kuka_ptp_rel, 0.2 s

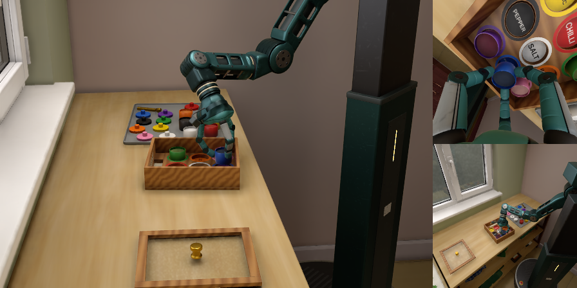R joints -73 29 70 47 -100 107, 119 440 67, -15 -12 -98, 91 -39 -9, 41, tips 0 -30 152, 24 14 152, -25 14 152. Torso joints 786. Base. Camera -879 1620 710, 61 -70 -37, -76 -65 0

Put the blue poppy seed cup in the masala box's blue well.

PTP_REL {A1 0.00, A2 0.07, A3 -2.48, A4 -0.28, A5 1.65, A6 -1.77}
GRIP(26.7)
SET_index({index_x 1.2, index_y 0.1, index_z 0.2})
